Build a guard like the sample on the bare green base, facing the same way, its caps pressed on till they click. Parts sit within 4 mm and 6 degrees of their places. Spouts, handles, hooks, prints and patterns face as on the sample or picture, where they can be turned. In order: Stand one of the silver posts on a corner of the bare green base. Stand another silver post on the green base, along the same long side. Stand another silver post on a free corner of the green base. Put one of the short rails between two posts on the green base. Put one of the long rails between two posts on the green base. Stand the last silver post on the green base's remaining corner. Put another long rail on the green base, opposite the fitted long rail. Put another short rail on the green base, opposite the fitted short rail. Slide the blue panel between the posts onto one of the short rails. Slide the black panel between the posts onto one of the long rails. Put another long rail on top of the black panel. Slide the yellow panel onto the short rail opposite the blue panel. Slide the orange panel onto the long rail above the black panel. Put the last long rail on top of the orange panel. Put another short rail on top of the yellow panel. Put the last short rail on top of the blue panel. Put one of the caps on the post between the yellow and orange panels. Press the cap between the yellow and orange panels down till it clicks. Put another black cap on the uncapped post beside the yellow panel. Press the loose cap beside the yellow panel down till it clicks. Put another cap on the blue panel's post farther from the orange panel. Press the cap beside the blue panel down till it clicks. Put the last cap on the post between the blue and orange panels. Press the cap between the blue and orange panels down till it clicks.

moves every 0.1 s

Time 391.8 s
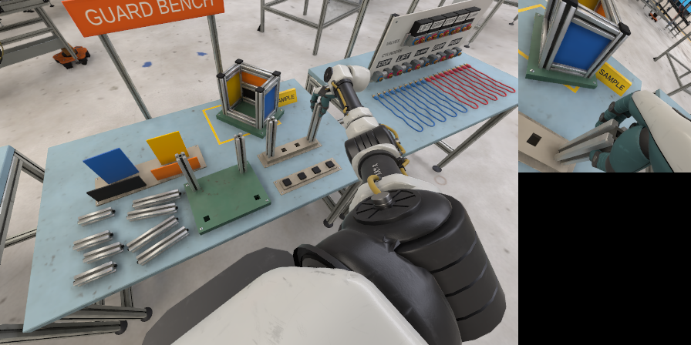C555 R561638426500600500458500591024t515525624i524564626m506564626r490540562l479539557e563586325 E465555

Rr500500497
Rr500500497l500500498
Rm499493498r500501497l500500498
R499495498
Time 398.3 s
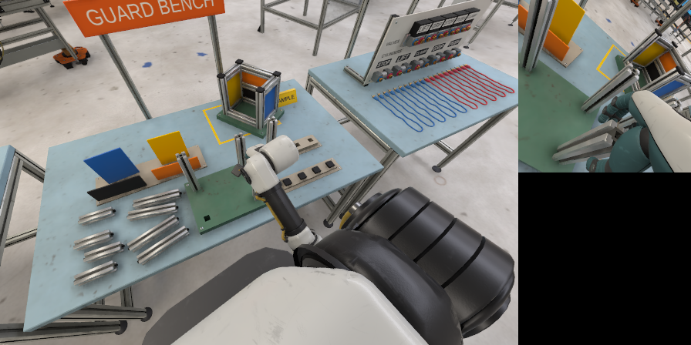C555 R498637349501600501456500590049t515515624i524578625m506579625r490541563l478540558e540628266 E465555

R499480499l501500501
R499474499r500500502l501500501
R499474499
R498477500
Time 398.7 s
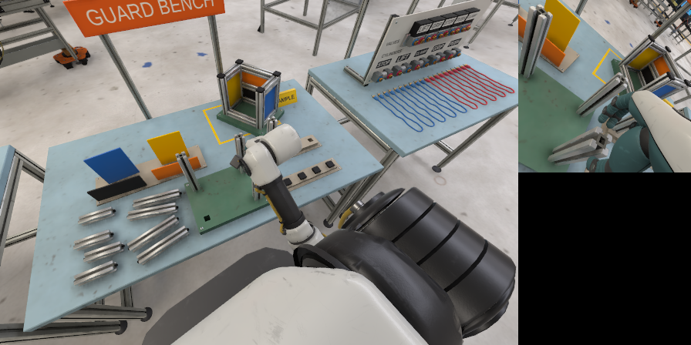C555 R498629349501600501456500590049t515515624i524578625m506579625r490541565l479540559e538628271 E465555

R498483500l500499501
R498490499
R499495499
hold
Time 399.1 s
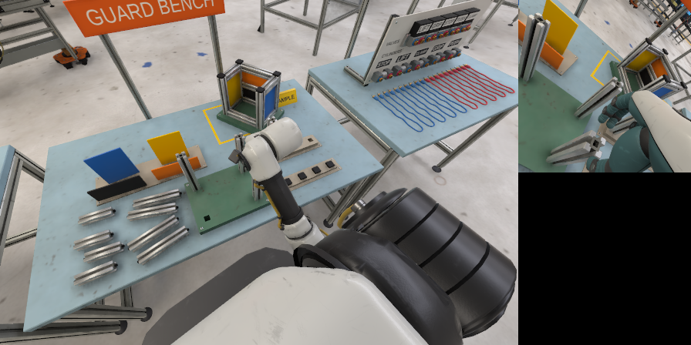C555 R498624349501600501456500590049t515515624i524578625m506579625r490541565l478539560e536627274 E465555

hold
hold
B500501500
B500505500
B500512500
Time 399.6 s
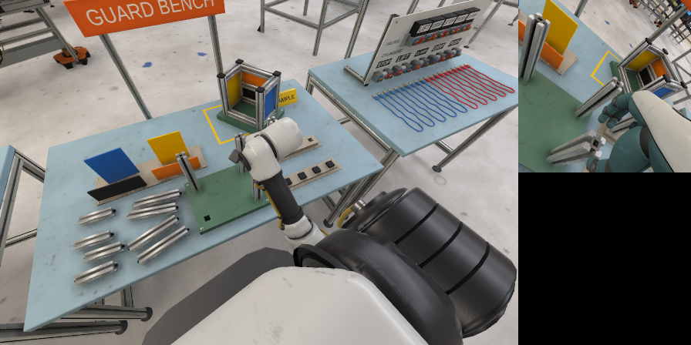C555 R498625349501600501456500590049t515515624i524578625m506579625r490541565l478539560e536627273 E465555

B499519500
B499525500
B499531500
B499536500
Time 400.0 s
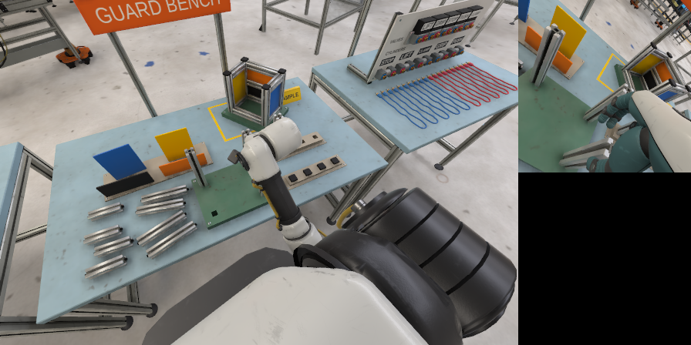C555 R497624348501600501456500590049t515515624i524578625m506579625r490541565l478539560e534627273 E465555

B498542500
B498547500
B499551500
B499555500
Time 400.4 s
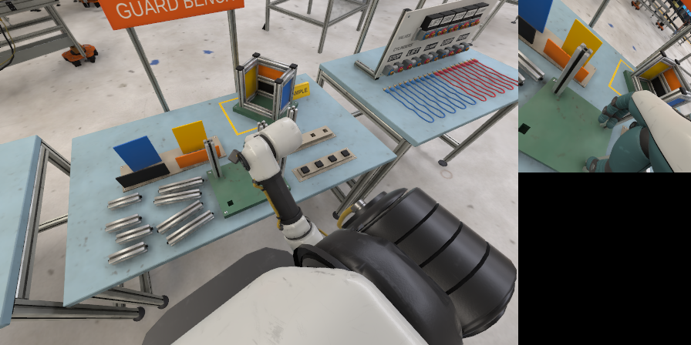C555 R497625348501600501456500590049t515515624i524578625m506579625r490541565l478539560e532627271 E465555

B498559500
B498563500
B498566500
B498566499
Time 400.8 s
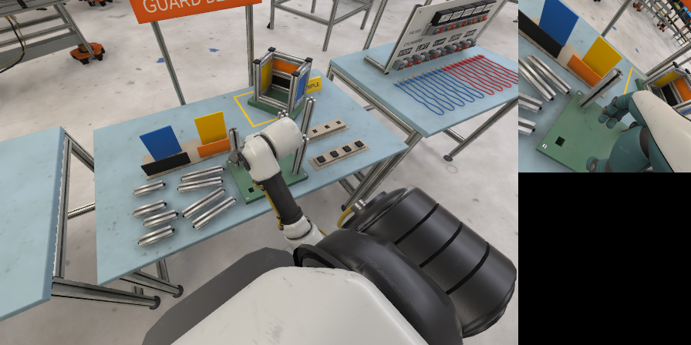C555 R497625349501600501456500590049t515515624i524578625m506579625r490541565l478539560e535627273 E465555

B497568499
B497569500
B498570500
B498570500
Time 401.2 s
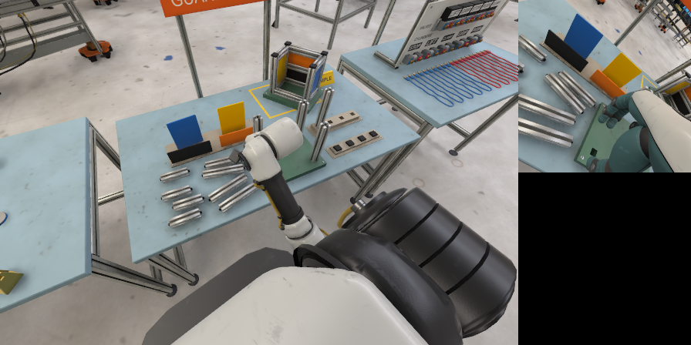C555 R498625349501600501456500590049t515515624i524578625m506579625r490541565l478539560e536627274 E465555

B498570500
B498567500
B498565500
B498562500
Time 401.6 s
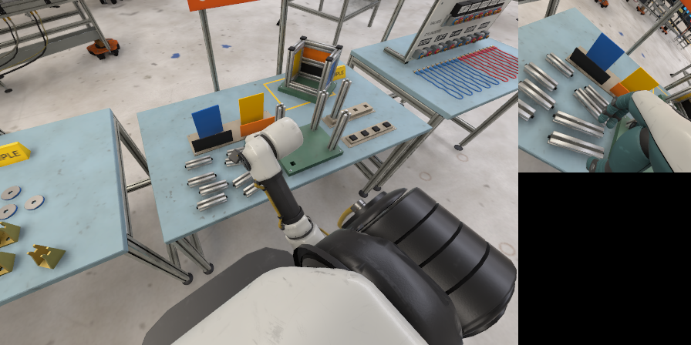C555 R498625349501600501456500590049t515515624i524578625m506579625r490541565l478539560e537627274 E465555

B498559500
B498555500
B498551500
B498546500
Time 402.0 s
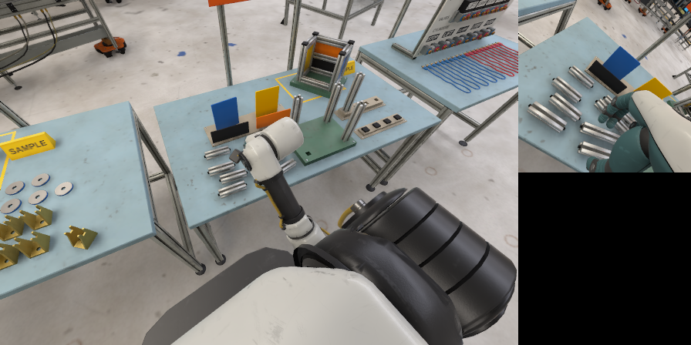C555 R498625349501600501456500590049t515515624i524578625m506579625r490541565l478539560e538627274 E465555

B499541500
B499536500
B499530500
B499524500
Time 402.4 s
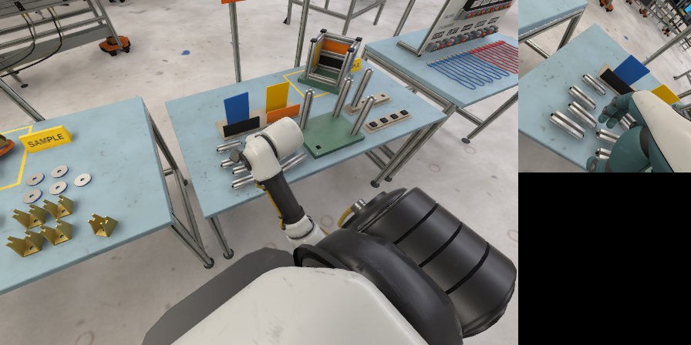C555 R498625349501600501456500590049t515515624i524578625m506579625r490541565l478539560e538627275 E465555

B499518500
B500511500
hold
hold
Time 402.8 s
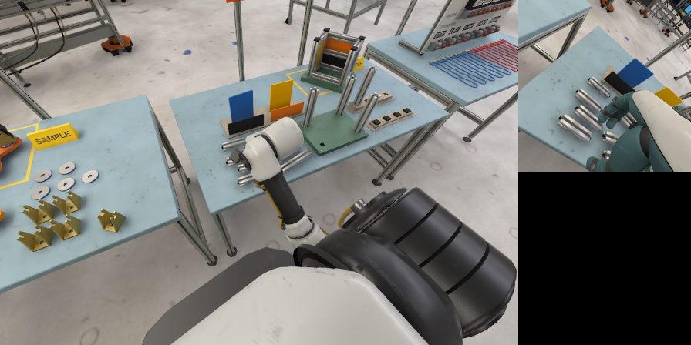C555 R498624349501600501456500590049t515515624i524578625m506579625r490541565l478539560e538627275 E465555

hold
hold
hold
hold
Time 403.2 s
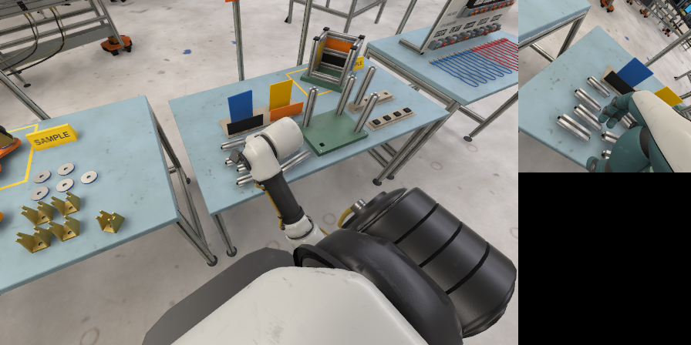C555 R498625349501600501456500590049t515515624i524578625m506579625r490541565l478539560e536627273 E465555

hold
hold
hold
R498503502t500503500i500498500m500497500
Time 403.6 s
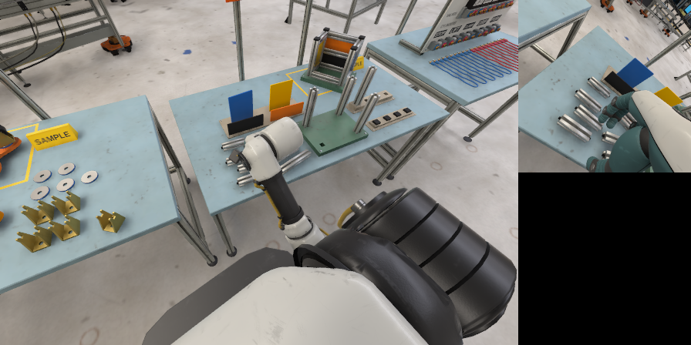C555 R498625349501600501456500590049t515515624i524578625m506579625r490541565l478539560e537627274 E465555

R496508504t500505500
R494518508t500501500i499500500m500499500
R492526513500501500500t500507499i500496500m500497499l500500499
R489536518t500499500i500499500m500499500l501500500
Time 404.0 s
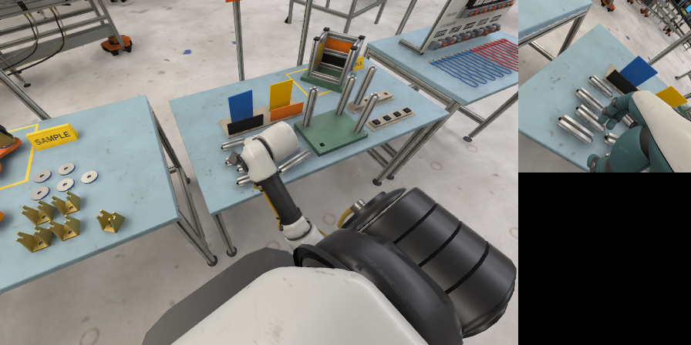C555 R496631352501600500457500590042t515519624i523577625m506576625r490541565l478539559e536627273 E465555

R487542522500501501500
R487546523500501501500m500501500
R487546524
R487546523501502500500
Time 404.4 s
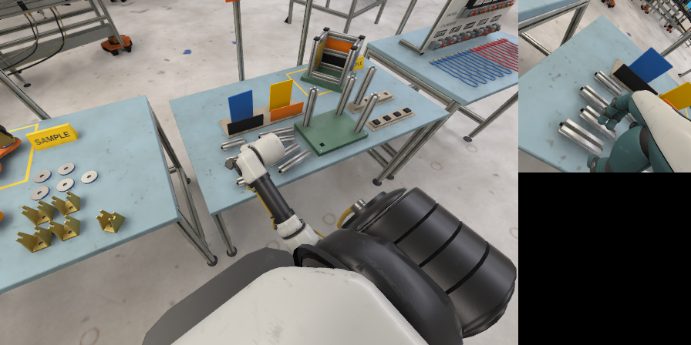C555 R491650361500600499458501591043t515518624i524576625m506576625r490541566l479539559e535627273 E465555

R488545522501502500500
R491541516
R494535510
R497525504
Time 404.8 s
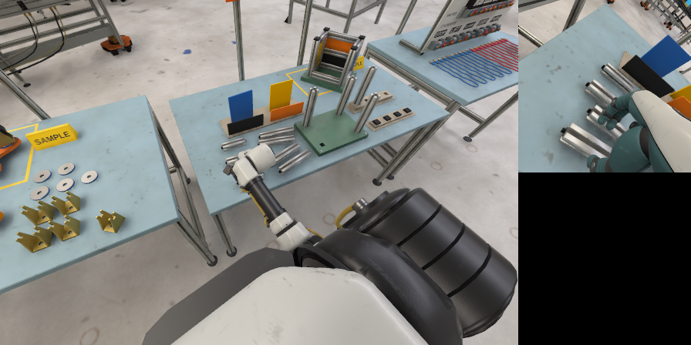C555 R488667368500600500459501591043t515517624i524576625m506576625r490541566l479539559e531627275 E465555

R499515501
R499506499
hold
hold
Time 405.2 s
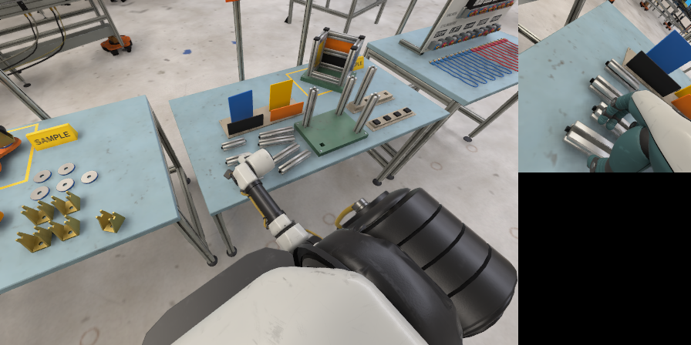C555 R487672369500600500459500591043t515517624i524576625m506576625r490541566l479539559e531627275 E465555

hold
R501503500
R501508500
R501516500
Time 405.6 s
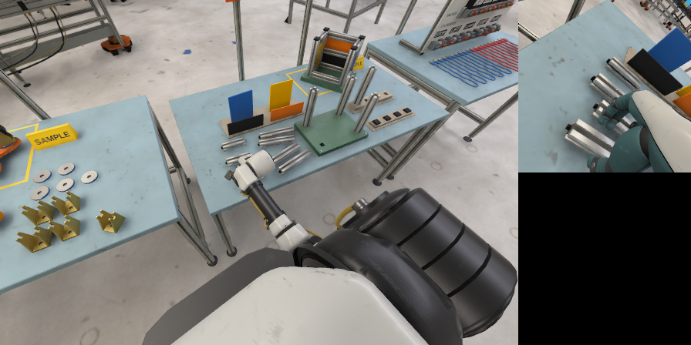C555 R487674369500600500459500591043t515517624i524576625m506576625r490541566l479539559e531627275 E465555

R500519500
R499518499
R499512499
R499506499
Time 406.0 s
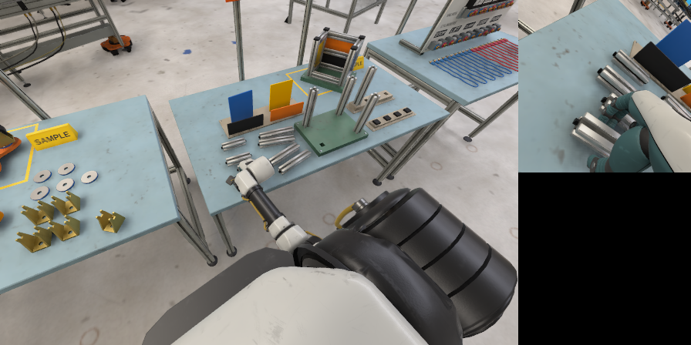C555 R487681369500600500459500591043t515517624i524576625m506576625r490541566l479539559e531627275 E465555

hold
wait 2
Rt500505500i500495500m500496500
hold
Rt500505500i500495500m500496500
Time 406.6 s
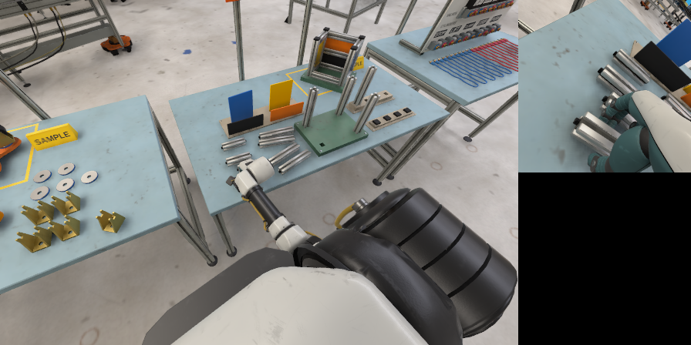C555 R487682369500600500459500591037t515521624i524572625m506573625r490541566l479539559e530627275 E465555

Rt500504500i500495500m500496500
Rt500504500i500495500m500496500
Rt500504500i500501500m500496500
Rt500504500i500502500m500496500
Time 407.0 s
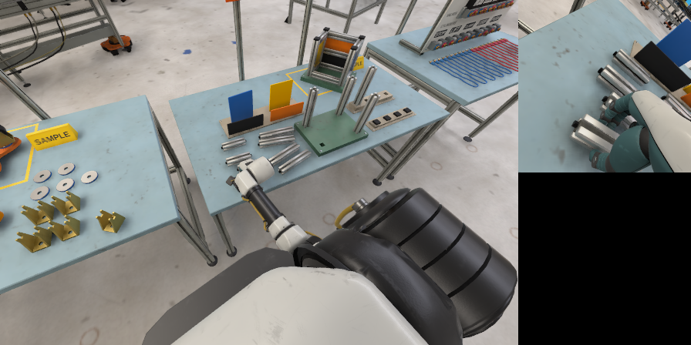C555 R487682369500600500459500591028t515525624i524568625m506568625r490541566l479539559e530627275 E465555

Rt500504500m500496500
Rt499500500i500499500m500501500
Rt500507498i500496499m500498499l500500499
Rt501514496i499493498m500494497r500500497l500500498
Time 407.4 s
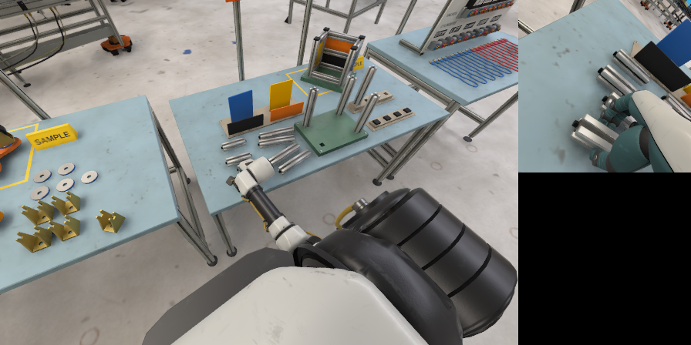C555 R487682369500600500459500591026t515527624i524569625m506568625r490541566l479539559e530627275 E465555

Rt502518495i499491498m500491497l501500497
Rt501516495r500500497
Rm499491497r500500497l501501497
hold
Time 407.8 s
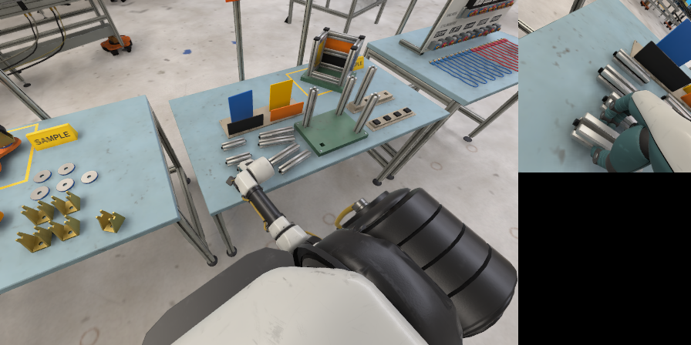C555 R487682369500600500459500591022t516530624i524567625m507567625r490541562l479539556e530627275 E465555

Rr500500497l500500498
Rr500501497l500500498
hold
R500496500
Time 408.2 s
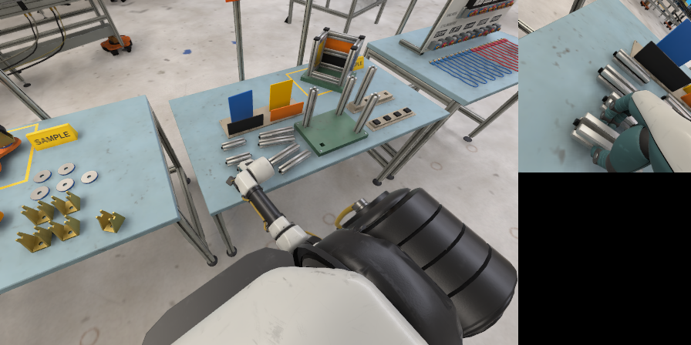C555 R487682369500600500459500591022t516530624i524567625m506567625r490541559l479540553e530627275 E465555

R500491500r500501498l500501498
R500483500
R499474499
R499466499i499492498r499501499l500501499
